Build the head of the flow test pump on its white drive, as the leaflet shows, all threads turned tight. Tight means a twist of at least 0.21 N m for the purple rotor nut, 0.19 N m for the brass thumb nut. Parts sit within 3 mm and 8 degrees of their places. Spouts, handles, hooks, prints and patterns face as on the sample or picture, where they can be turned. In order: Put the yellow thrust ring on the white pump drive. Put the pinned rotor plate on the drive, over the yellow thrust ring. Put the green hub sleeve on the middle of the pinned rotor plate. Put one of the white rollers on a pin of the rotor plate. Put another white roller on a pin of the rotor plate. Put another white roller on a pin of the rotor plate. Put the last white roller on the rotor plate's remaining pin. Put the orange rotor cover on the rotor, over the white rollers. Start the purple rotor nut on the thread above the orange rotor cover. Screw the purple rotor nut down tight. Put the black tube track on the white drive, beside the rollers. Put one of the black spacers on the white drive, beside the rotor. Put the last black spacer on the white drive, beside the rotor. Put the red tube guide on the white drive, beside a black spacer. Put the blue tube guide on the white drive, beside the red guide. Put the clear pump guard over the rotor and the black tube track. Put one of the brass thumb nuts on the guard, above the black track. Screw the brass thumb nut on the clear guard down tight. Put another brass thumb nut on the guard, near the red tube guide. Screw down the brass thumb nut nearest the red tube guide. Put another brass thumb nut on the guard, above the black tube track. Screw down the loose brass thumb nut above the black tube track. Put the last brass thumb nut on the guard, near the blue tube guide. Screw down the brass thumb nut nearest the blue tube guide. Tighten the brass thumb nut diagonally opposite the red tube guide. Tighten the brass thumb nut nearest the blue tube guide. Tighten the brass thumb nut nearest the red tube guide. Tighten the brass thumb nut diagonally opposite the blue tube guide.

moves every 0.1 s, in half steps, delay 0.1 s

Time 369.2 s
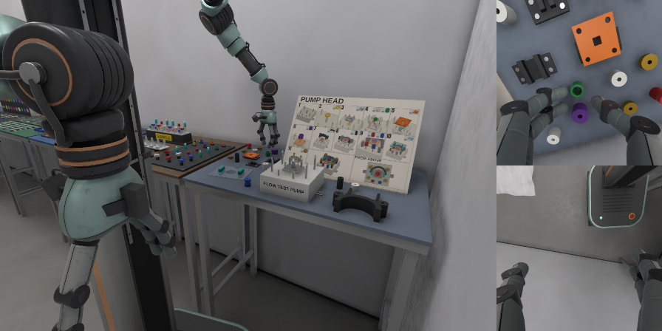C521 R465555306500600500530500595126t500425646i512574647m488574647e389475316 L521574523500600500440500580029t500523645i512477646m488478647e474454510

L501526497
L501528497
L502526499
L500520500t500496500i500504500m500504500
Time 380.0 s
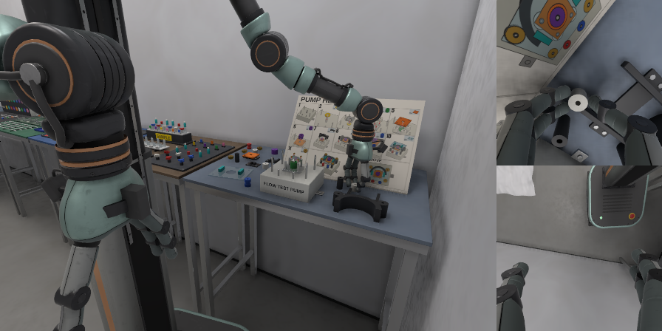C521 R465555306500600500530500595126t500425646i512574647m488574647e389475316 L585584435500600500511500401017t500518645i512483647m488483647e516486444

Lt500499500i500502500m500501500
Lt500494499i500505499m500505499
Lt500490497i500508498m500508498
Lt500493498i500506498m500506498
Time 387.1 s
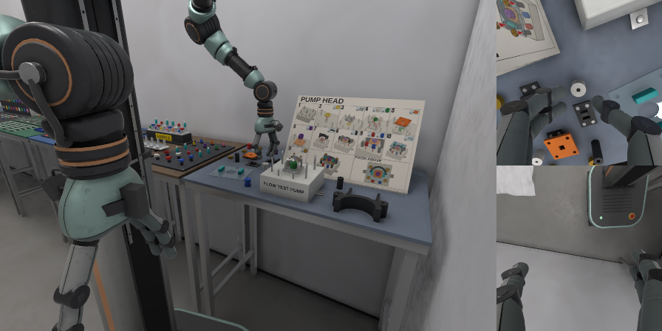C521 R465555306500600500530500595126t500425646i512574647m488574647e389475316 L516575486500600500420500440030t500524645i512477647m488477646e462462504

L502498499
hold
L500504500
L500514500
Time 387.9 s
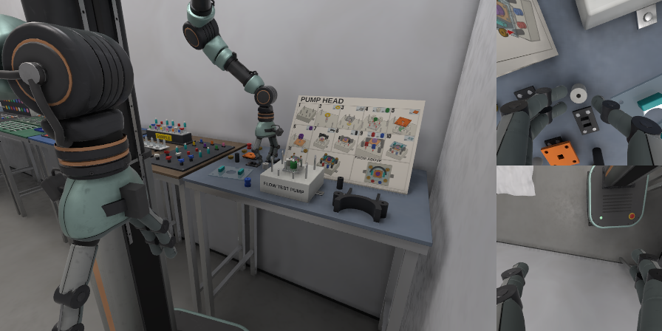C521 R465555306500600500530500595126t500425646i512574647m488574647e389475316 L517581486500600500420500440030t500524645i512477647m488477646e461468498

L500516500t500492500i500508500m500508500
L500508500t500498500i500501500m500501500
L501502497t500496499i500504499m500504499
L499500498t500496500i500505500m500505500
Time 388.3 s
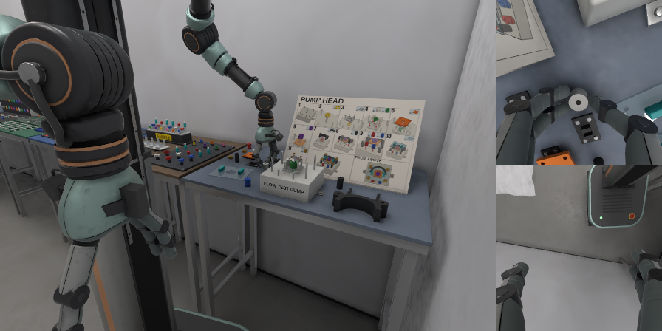C521 R465555306500600500530500595126t500425646i512574647m488574647e389475316 L517584486500600500420500440023t500520645i512480647m488480647e461470496

Li500505500m500504500
Lm500504501
Lt500499500i500501500m500501500
Lt500496499i500503499m500504499
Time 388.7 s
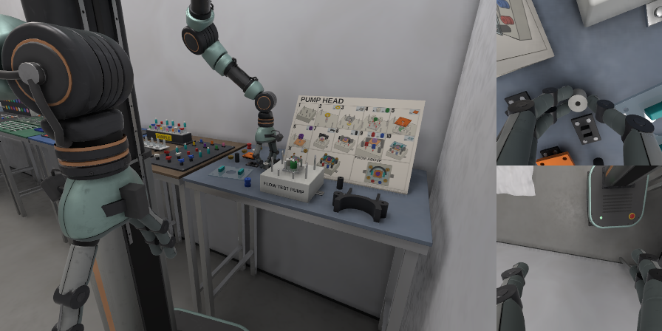C521 R465555306500600500530500595126t500425646i512574647m488574647e389475316 L517584486500600500420500440017t500518645i512484647m488483647e461470496

Lt500492497i500506498m500507497
Lt500490496i500507497m500508497
L502496499m500508497
L502482496t500490496i500507498m500509497
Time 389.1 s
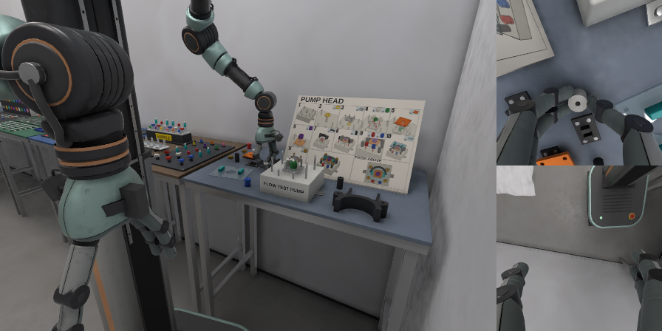C521 R465555306500600500530500595126t500425646i512574647m488574647e389475316 L517584486500600500420500440014t500516645i512486646m488484647e461470497

L508466491500496500500
L526456478500482500500
L542452464500472500500
L551452457500468500500
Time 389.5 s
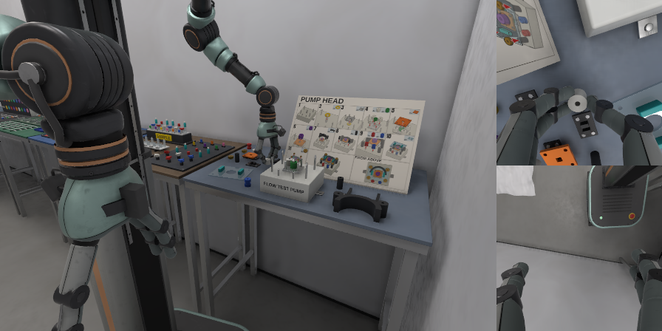C521 R465555306500600500530500595126t500425646i512574647m488574647e389475316 L521576483500600500425500433014t500516645i512486646m488484646e463467500

L553452456498466501500
L553452456498466501500
L552452454500466500500
L550454455500466500500
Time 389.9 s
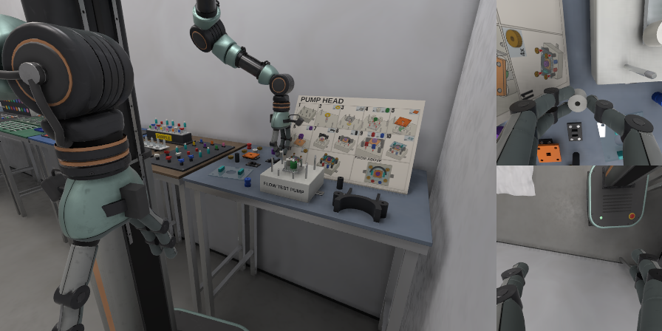C521 R465555306500600500530500595126t500425646i512574647m488574647e389475316 L532566473500600500444500417014t500516645i512486646m488484646e469469499

L547454454500466500500
L544458449500466500500
L537464444500464500500
L525472439500466500500
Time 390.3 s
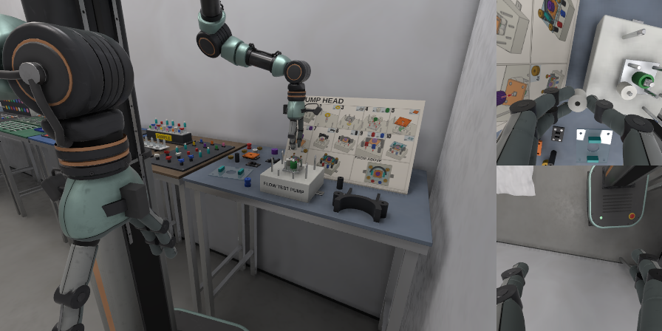C521 R465555306500600500530500595126t500425646i512574647m488574647e389475316 L543557463500600500468500405014t500516645i512486646m488484646e474476493

L513482435500468500500
L497496428500468500500
L487508429500472500500
L487520450500482500500
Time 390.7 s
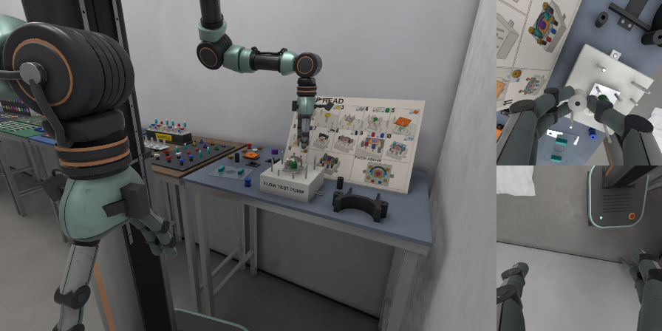C521 R465555306500600500530500595126t500425646i512574647m488574647e389475316 L545554448500600499492499400014t500516645i512486646m488484646e472487477

L493528476500492500500
L499520494
hold
L499500503500500500500
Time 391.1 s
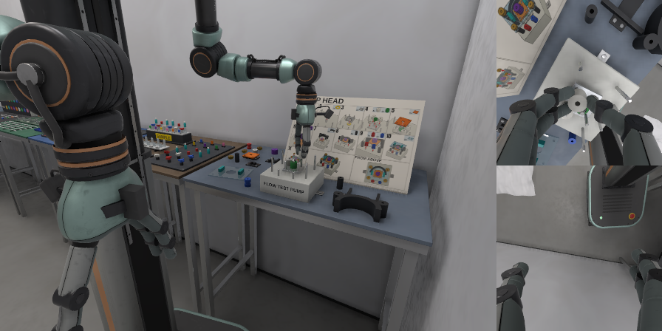C521 R465555306500600500530500595126t500425646i512574647m488574647e389475316 L544559443500600500498500400014t500516645i512486646m488484646e471489472

hold
hold
L498500501
L497500502
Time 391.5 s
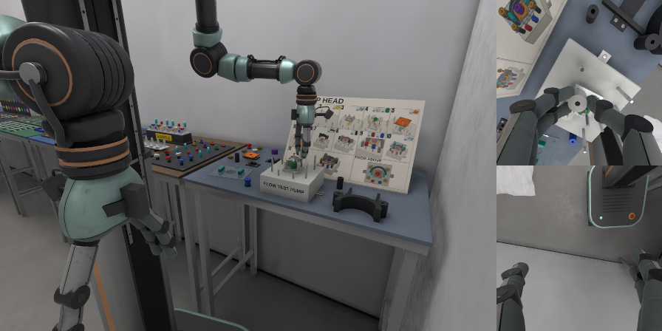C521 R465555306500600500530500595126t500425646i512574647m488574647e389475316 L543559443500600500498500400014t500516645i512486646m488484646e470489472

L497502502
L498504501
L500506500
L500506500
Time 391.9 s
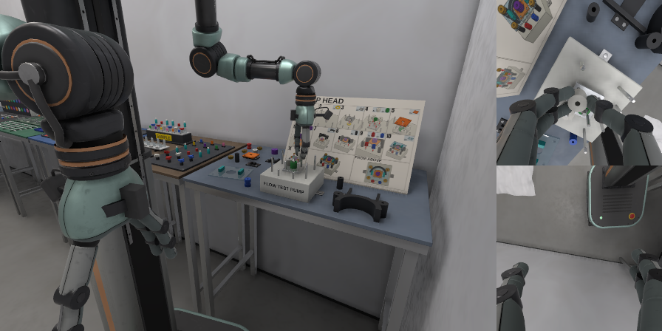C521 R465555306500600500530500595126t500425646i512574647m488574647e389475316 L543560444500600500498500400014t500516645i512486646m488484646e470489472

L500504500
hold
hold
hold
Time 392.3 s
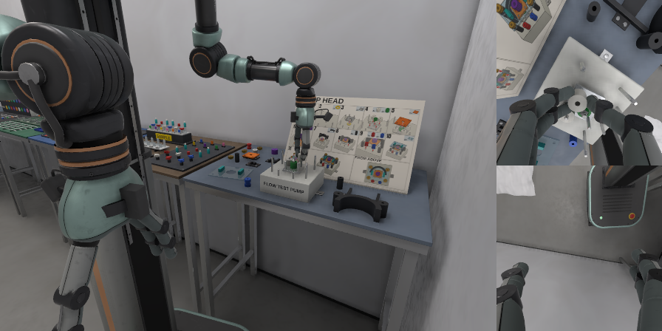C521 R465555306500600500530500595126t500425646i512574647m488574647e389475316 L543561444500600500498500400014t500516645i512486646m488484646e470489472

hold
L498498501
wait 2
L498500501
hold
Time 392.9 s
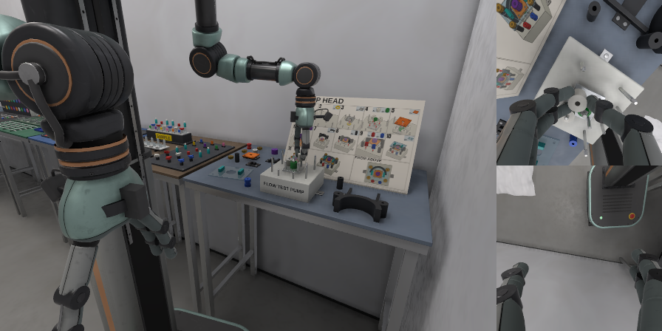C521 R465555306500600500530500595126t500425646i512574647m488574647e389475316 L543561444500600500498500400014t500516645i512486646m488484646e470489472

hold
L498510501
L500520500
L500522500
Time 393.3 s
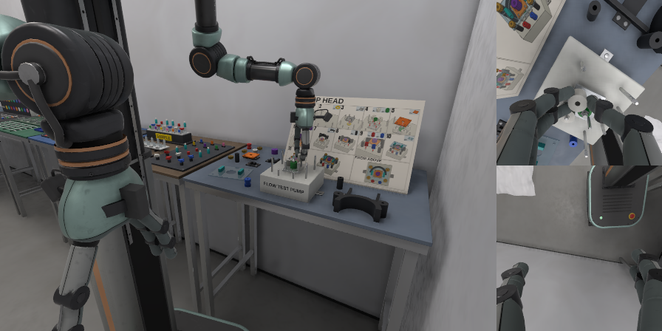C521 R465555306500600500530500595126t500425646i512574647m488574647e389475316 L543562444500600499498499400014t500516645i512486646m488484646e470489471

L500520500t500493498i500505499m500507498
L500512500t500498499i500502499m500502499
L500506500t500501500i500499500m500499500
Lt500502500i500498500m500498500
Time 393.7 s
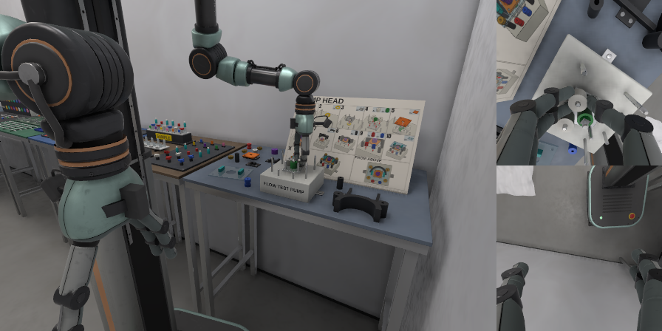C521 R465555306500600500530500595126t500425646i512574647m488574647e389475316 L543566444500600500498500400015t500517645i512486646m488484647e470490469

Lt500503500i500496500m500497500
Lm500497500
hold
L498496501t500501500i500497500
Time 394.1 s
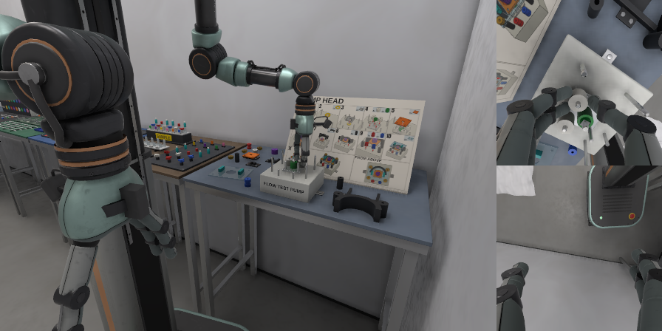C521 R465555306500600500530500595126t500425646i512574647m488574647e389475316 L543566444500600500498500400021t500520645i512482646m488481647e470490469

L497482506500502500500t500501500m500499500
L494466513500506500500t500504500i500495500m500496500
L486456536502516499500
L478452561500528500500
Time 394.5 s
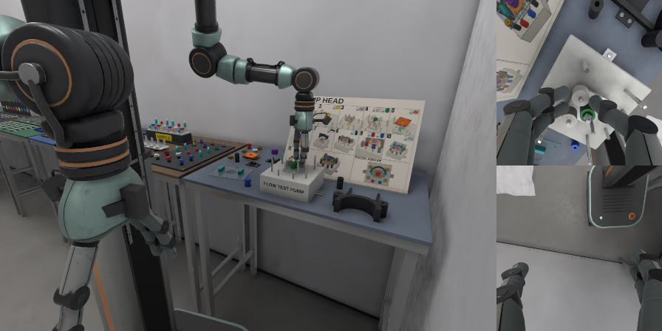C521 R465555306500600500530500595126t500425646i512574647m488574647e389475316 L542561446500600500495500400027t500523645i512479646m488478647e469487476

L471454574500534500500m500499500
L470460575500534500500
L470472575500534500500
L470482575500536500500
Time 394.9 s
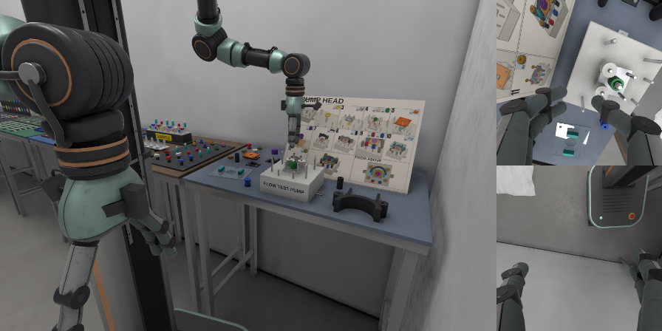C521 R465555306500600500530500595126t500425646i512574647m488574647e389475316 L536552462500600500470500404031t500524645i512477646m488476647e471466502

L472496572498534501500
L470508573501536502500
L471518574500536500500
L471524574500534500500
